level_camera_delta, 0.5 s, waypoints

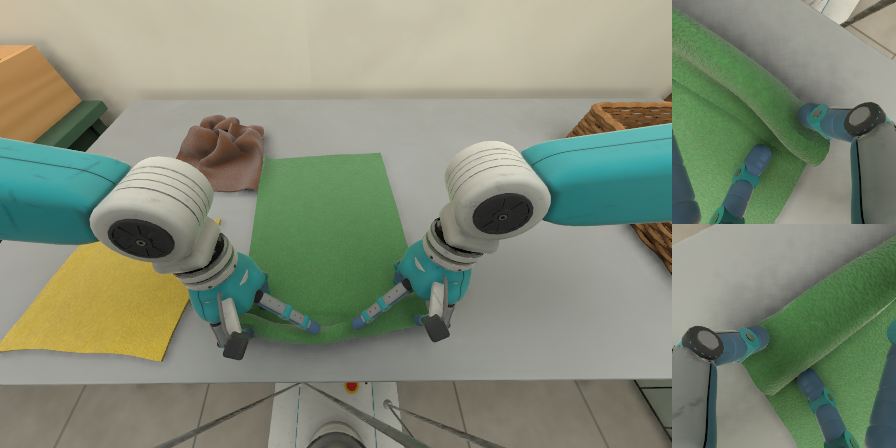R 114 367 112, -12 98 -18, -40 12 91, 32, tips 0 -23 123, 94 0 110, 0 23 123, -96 0 109. L -119 367 94, 13 98 -16, -26 -12 -96, 31, tips 0 22 123, 96 0 109, 0 -22 123, -96 0 109. Base. Head 0 54. Camera 394, 0 81 58, 100 0 0

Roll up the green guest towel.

R500507498536500505501t500500500i503500498m500500500r500500500 L500508498537500501501t500500500i500500500m500500500r499500500 B500500500
